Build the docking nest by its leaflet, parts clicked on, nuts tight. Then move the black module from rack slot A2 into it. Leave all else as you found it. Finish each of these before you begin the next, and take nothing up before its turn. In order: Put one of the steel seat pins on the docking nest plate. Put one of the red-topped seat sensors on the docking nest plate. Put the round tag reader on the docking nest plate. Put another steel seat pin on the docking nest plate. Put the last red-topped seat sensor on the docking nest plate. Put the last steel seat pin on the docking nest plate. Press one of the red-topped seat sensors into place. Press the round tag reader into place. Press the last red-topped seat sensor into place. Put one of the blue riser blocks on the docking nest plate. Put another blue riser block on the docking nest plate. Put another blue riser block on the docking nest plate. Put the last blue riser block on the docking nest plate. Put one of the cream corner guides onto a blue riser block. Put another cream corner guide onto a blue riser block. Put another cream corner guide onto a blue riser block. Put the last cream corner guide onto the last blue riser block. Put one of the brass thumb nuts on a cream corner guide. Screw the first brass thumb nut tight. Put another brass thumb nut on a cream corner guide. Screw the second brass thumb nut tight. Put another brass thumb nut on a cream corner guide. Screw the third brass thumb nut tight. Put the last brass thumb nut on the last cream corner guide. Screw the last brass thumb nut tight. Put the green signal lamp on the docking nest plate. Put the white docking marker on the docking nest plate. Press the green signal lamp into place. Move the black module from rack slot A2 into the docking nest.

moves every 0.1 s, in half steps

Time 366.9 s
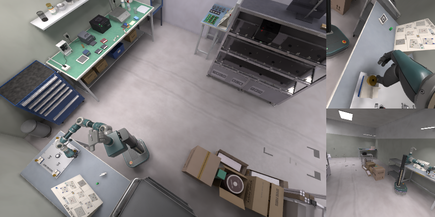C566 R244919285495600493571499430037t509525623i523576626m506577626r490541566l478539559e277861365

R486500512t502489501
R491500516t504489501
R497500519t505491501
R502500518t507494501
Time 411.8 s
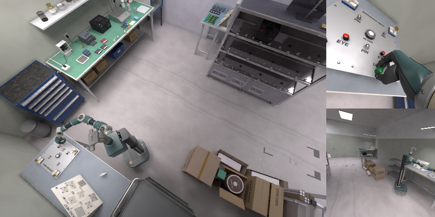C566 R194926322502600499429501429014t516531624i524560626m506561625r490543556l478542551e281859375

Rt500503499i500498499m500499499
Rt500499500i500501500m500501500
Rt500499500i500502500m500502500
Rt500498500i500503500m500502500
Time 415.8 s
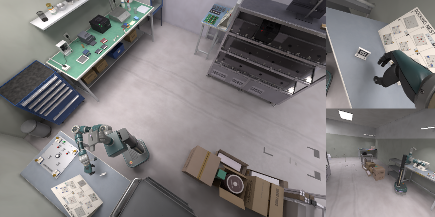C566 R316910242500600500515500401041t516519624i524575625m506574625r490540566l478539560e272860341

R608500433500478500500
R596502441499480501500e514508397
R577508453499482501500
R553514467500486500500
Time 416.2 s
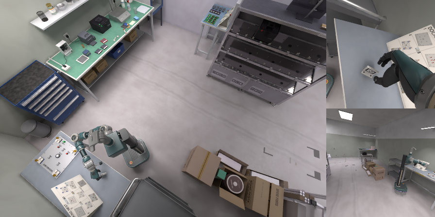C566 R333911231499600500529500404041t516519624i524575625m506574625r490540566l478539560e275862320

R530512481499492499500
hold
hold
hold
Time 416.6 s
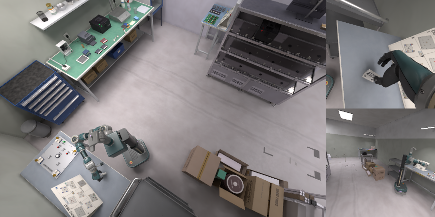C566 R336912230500600500531500405041t516519624i524575625m506574625r490540566l478539560e276864316

hold
R500520500500498500500t499503500i500497500m500498500
R496540502t499505500i500495500m500496500
R495554503m500496500
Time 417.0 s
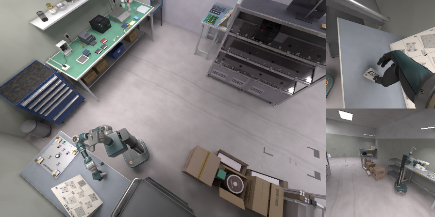C566 R335917230500600500532500405034t515522624i524571625m506572625r490540566l478539560e276866318

R499550501t500503500i500498500m500499500
R501542501t501507498i499496499m500497499r500500498l501500498
R503530500t500501500i500499500m500499500r500500501l501500500
R501516499t500505499i500497499m500497499r500500499l500500499
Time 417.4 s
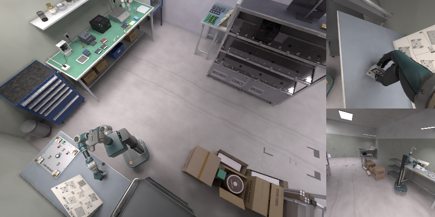C566 R334925230500600500532500405027t515527624i524568625m506569625r490540566l479539559e278871319

Rt500498501i500501501m500501501r500500501l500500501
Rt500498501m500500501
hold
Rt500498500
R503500500t500506500i500493500m500495500
Rt500506500m500495500
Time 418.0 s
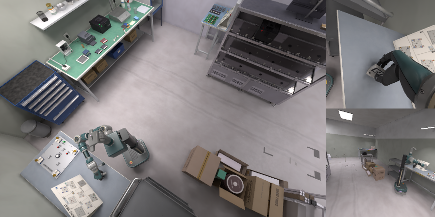C566 R334925230500600500531500405024t515527625i524566626m506567626r490540566l479539560e278872319

Ri500493499m500494500
Rt500505500i500493500m500494500
Rt500505500i500494500m500494500
Rt500505500i500494500m500494500
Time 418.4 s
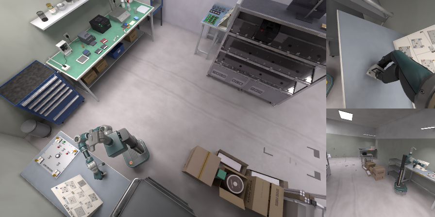C566 R334925230500600500531500405010t515534625i524558626m506559626r490540566l479539560e278872319

Rt500505500i500493500m500494500
Rt500505500m500494500
Rt500501500i500499499m500497500
Rt501507498i499495498m500497498
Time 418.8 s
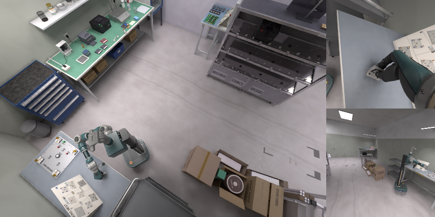C566 R334925230500600500531499405005t515534625i524554627m506555627r490540566l479539560e278872319

Rt501513495i498493496m500495496r500500497l500500497
Rt502518493i498493497m500494496
Rr500500497l501500497
Rt502516495i498492497r500500497l501501498
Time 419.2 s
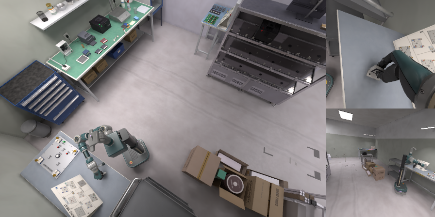C566 R334925230500600500531500405003t515537624i524554626m507556625r490540563l479539556e278872319

Rt502515495l501501498
Ri498491496r500500497l500500498
Rr500500497l500500498
R503494500
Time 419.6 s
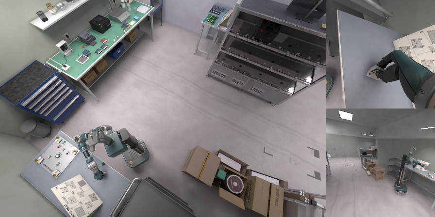C566 R334925230500600500531500405003t515537624i524554626m507556625r490540559l479540554e278872319

R503472500r500501497l500501498
R501442499
R496416502501506501500e484444494
R486404509501514501500r500501499l500501499
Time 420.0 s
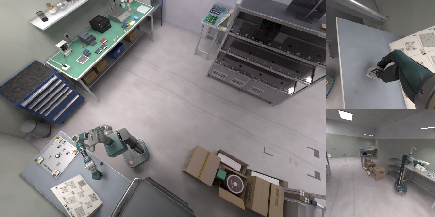C566 R334913230500600500529500404003t515537624i524554626m507556625r490541557l478541552e276866318

R455418529500520500500
R422444551500524500500
R397474564500524500500r499501499l500500499
R392490570500522500500
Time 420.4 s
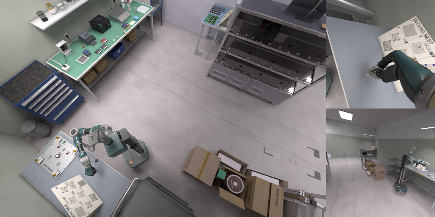C566 R317903241500600499513499401003t515537624i524554626m507556625r490542556l478542551e272858333

R390500568500520500500
R390500568501520501500e508480617
R392502567503520500500e514478607
R390500568501522501500
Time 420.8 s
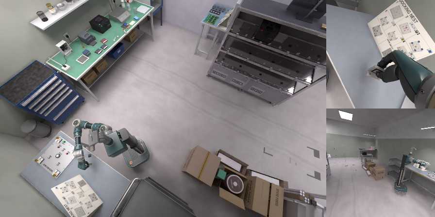C566 R295903255500600500499500400003t515537624i524554626m507556625r490542556l478542551e273855356

R390500568500522500500
R392500570501522501500
R390500568501520501500
R390500568501520501500
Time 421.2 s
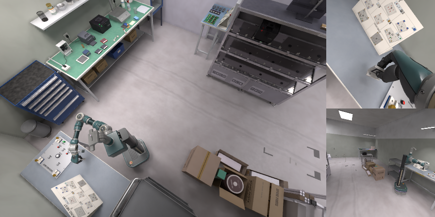C566 R272903270500600500484500401003t515537624i524554626m507556625r490542556l478542551e279852374

R390500568500522500500
R392500570500522500500e524486545
R392500570501520501500
R390498568501520501500
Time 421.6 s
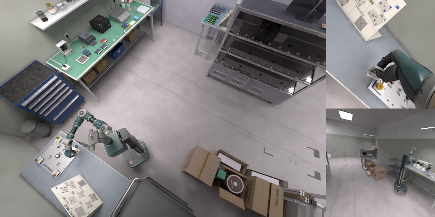C566 R252903282500600500472500404003t515537624i524554626m507556625r490542556l478542551e284850383

R390498568501522501500
R389500570501522501500t503515495i498492497m499493497r500501500
R392500570500522503500
R395506567499522501500
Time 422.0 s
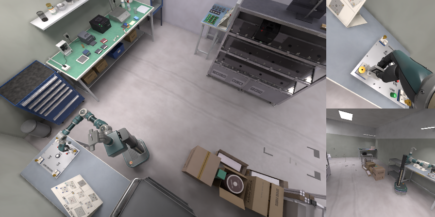C566 R230903297500600500458500409003t515537624i524554626m506555625r490543556l478542551e286850386

R410528559500522500500e497502495
R430550545501522501500e494508489
R463562523501518501500
R490560508500512503500
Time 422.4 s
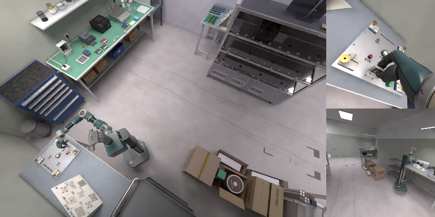C566 R214911307500600500445500417003t515537624i524554626m506555625r490543556l478542551e285852384

R504540498500506503500
hold
hold
R504498498500500500500
hold
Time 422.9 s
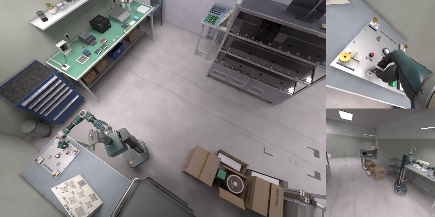C566 R214917307500600500443500418003t515537624i524554626m506555625r490543556l478542551e285854384

hold
R506506500500498503500
R507512501499496507500
R506516503
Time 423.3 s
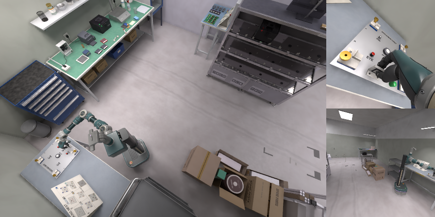C566 R215919307497600499444498417003t515537624i524554626m506555625r490543556l478542551e285854384

R503514500
R503514497
R504514498
R503508500
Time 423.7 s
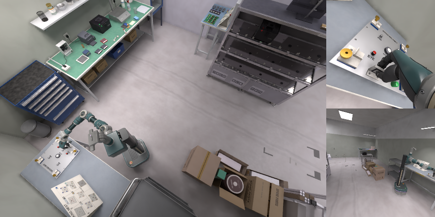C566 R215921307496600499444497417003t515537624i524554626m506555625r490543556l478542551e285855384

R503502500
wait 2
Rt501508498i499496499m500497499
R503502500500500500500t499500500i500500501m500499500
Rt500499500i500501500m500501500
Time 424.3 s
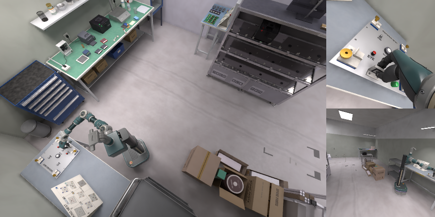C566 R215921307496600499444497417005t515535625i524555627m506556626r490543556l478542551e285856384

Rt500499500i500502500m500502500
Rt500498500i500505500m500503500
Rt500498500i500505500m500503500
Rt501492499i501514498m500508499r500499504l501499503
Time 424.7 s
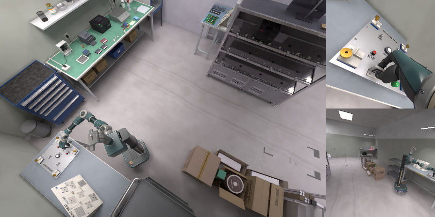C566 R215922307497600499444497417010t515533625i523555627m506559625r490543556l478542551e285856384

Rt500490500i500517499m500511500l500499503
Rt500493500i501514499r500498507l501498506
Ri500505499l500499504
Rr500501503l500500503
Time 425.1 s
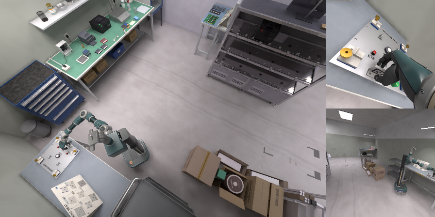C566 R215922307497600499444497417030t515524625i524570626m506569626r490541563l478540557e285856384

Rr500500502l500500502
Rr500500502
hold
Rl501500501
Rr500499501
R504484498
R503460500l500499501
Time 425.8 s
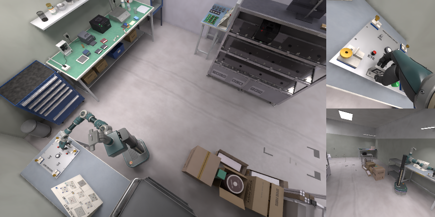C566 R215921307497600499444497417030t515524625i524569625m506569626r490540566l479540559e285855384

R496446504499506501500
R485450514497518506500
R478464518493532510500
R478476521492546515500
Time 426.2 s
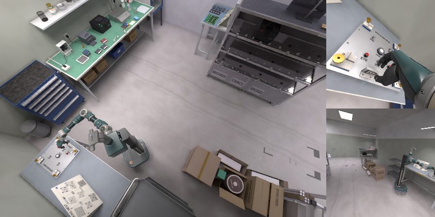C566 R211912309493600498435493424030t515524625i524569625m506569626r490540566l478539560e287853387

R476486524491554516500
R467490527488556516500
R462496533485556514500
R458500535484556515500
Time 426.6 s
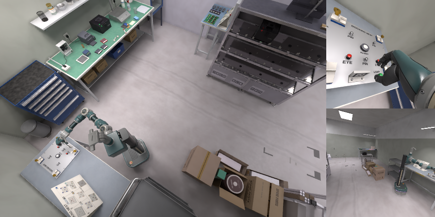C566 R205910314482598495415482450030t515524625i524569625m506569626r490540566l478539560e289853390

R458504535482554514500e500510497
R462504530482550514500
R470506524485544511500
R485516514488536508500
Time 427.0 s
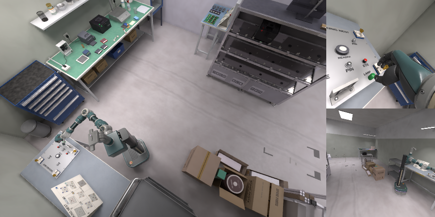C566 R196911321470595492405469490030t515524625i524569625m506569626r490540566l478539560e288856388

R496516507490524505500
hold
hold
hold
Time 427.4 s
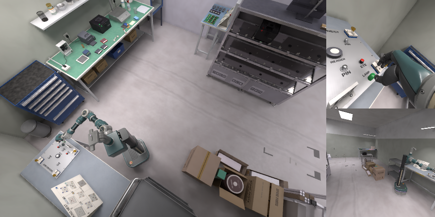C566 R195913322467594491406467501030t515524625i524569625m506569626r490540566l478539560e288858388

Rt504502500i501504501m500501500
Rt528515497i502524500m500512503r500500505l501500501
Rt547535485i503551490m500542502r498509535l500500514
Rt546552468i502560477m499560492r494551554l492523540
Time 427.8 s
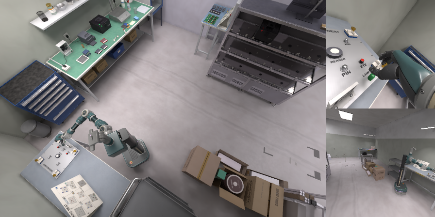C566 R195913322467594491405467501041t554546618i526607622m506597630r490541589l479538569e288858387

Rt520559457i500544477m498566475r492596530l481563537
Rt495547463m498542476r493588500l479577512
Rt487528478i500509491r499550482l487558488
Rt494509492i499501500m499503496l497520490
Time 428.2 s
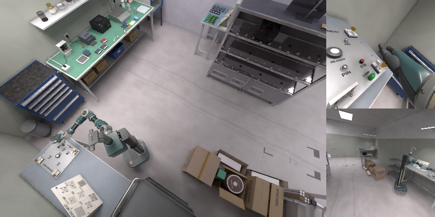C566 R195913322467594491405467501029t560601575i526640601m504651605r482637605l459616592e288858388

Rt498494505i494479516m499480513r502494504l501505496
Rt494479513i491445528m499428518r503456516l502484509
Rt482465513i492420522m501401484r506414497l511443508
Rt470456502i498434505m503421456r506416460l517425480
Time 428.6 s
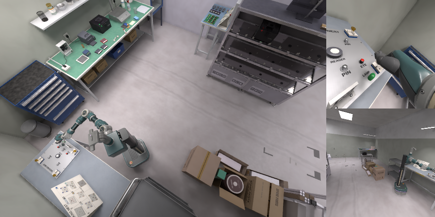C566 R195913322467594491405467501000t551583588i517585629m504578621r486590620l463594602e288858388

Rt473463494i500464496m502465458r504450451l515444462
Rt481476495i501488497m501493482l509479465
Rt492491496i500498499m500498493l503498485
Rt494497497m500500495r500500494l501499494
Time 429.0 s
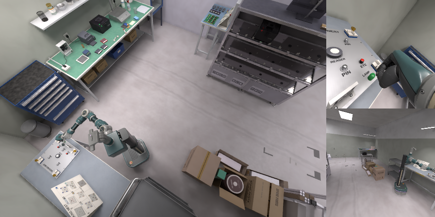C566 R195913322467594491405467501000t525545584i517548625m506543578r490540571l477538564e288858388

R501508499t498499498l500500496
R501522499t499500498i500501500
R501534501t499500498l500501498
R501534501t499501498i499502501
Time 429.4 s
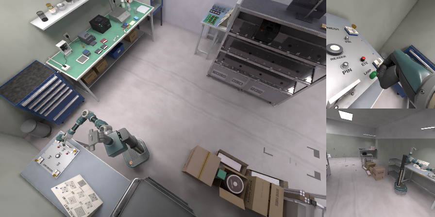C566 R194918323467594491405467501000t523543583i518546624m506544575r490540567l477539560e288859387

R503528500t499501498i499502501
R504524498t499501498
R504522498t498501499
R506530500
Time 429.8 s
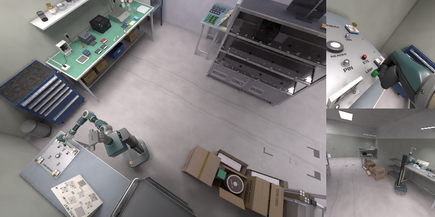C566 R194921323466594491406466501000t521544581i517548625m506544575r490540567l478539559e288861386

R506532500
R504532501
R503520500
R503500500
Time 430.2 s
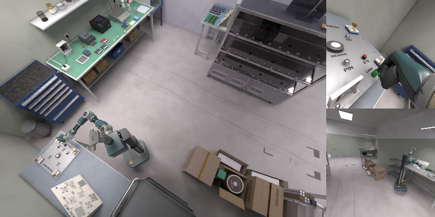C566 R195921323466594490406466501000t521544581i517548625m506544575r490540567l478539559e288862386

R500474500
R501448499
R504440498
hold
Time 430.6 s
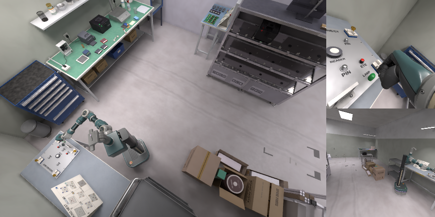C566 R194913322467594491406467501000t521544581i517547624m506544575r490540567l478539559e288859387

hold
R503498500
hold
R505494497500500503500
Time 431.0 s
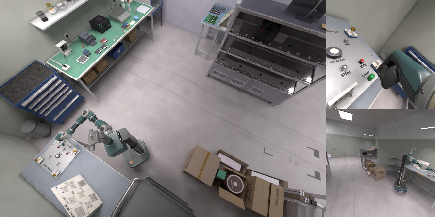C566 R195913323467594491405467501000t521544581i517547624m506544575r490540567l478539559e288858388

R513482485499490510500
R524470468500480518500e509492514
R539462444502468528500e511494515
R551460422503462535500e509502511
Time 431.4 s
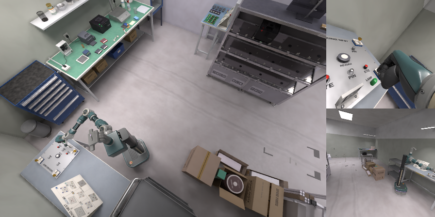C566 R199907314456588486412454486000t521544581i517547624m506544575r490540567l478539559e290857390

R560460406508458539500e506510505
R564458399511456542500e500516494
R565458395514456542500e495516488
R567460396516456542500e492516485
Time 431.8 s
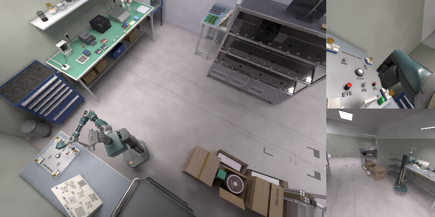C566 R211898294438575477437434458000t521544581i517547624m506544575r490540567l478539559e290860389

R564460396521458543500e486514477
R564460396524460543500e481512470
R564458396526464542500e477510460
R564458396531466544500e472500456
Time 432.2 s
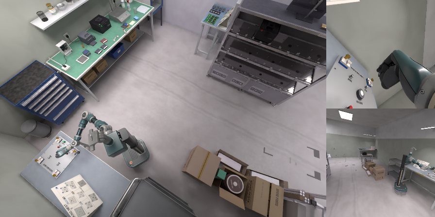C566 R222889273425559471472431433000t521544581i517547624m506544575r490540567l478539559e286862383

R565458395535468542500
R562456395538470542500
R565458395539474540500
R564456396540476542500e460460419
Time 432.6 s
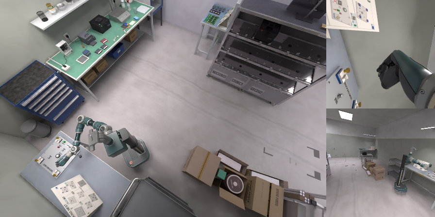C566 R234881251416544469505449414000t521544581i517547624m506544575r490540567l478539559e279859371

R564456396543480542500e460442407
R562458398545484540500e465432396
R560462400544488537500
R553464411542492535500
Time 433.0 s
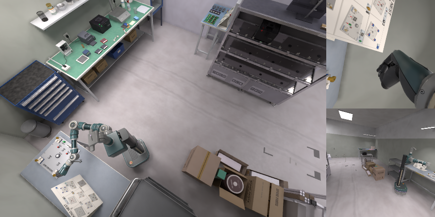C566 R245872230409529471524481405000t521544581i517547624m506544575r490540567l478539559e272847350

R546470425534496528500
R537476444527498521500
R522486469516500512500
hold
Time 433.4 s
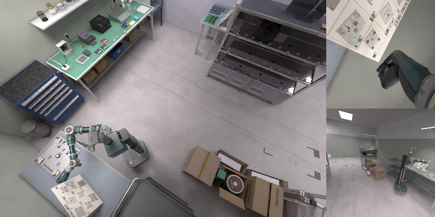C566 R251868221406522475526501403000t521544581i517547624m506544575r490540567l478539559e271838334

R503498500
Re500496500
hold
hold
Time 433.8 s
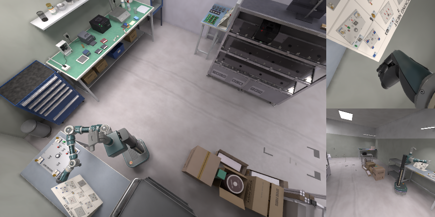C566 R251868221406522475526500403000t521544581i517547624m506544575r490540567l478539559e271837334

hold
B500499500
B500497502
B499493504
B498489506
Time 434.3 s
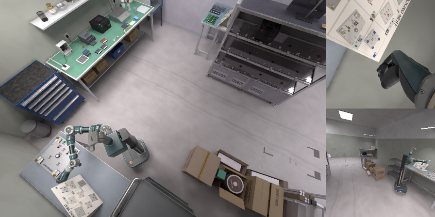C566 R251868221406522474526500404000t521544581i517547624m506544575r490540567l478539559e270837334

B497485507
B496482509
B496478511
B495475513
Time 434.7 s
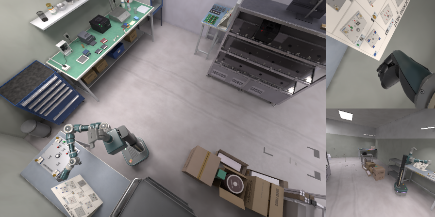C566 R251868225407522472529500404000t521544581i517547624m506544575r490540567l478539559e268837338

B495471515
B494468517
B493464518
B492462520
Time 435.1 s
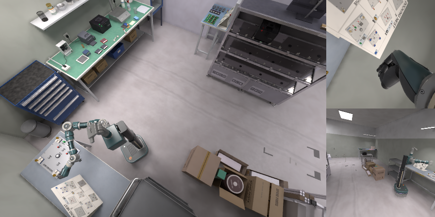C566 R250868230408522468533500406000t521544581i517547624m506544575r490540567l478539559e262837345

B492459521
B492456523
B492453524
B491450526
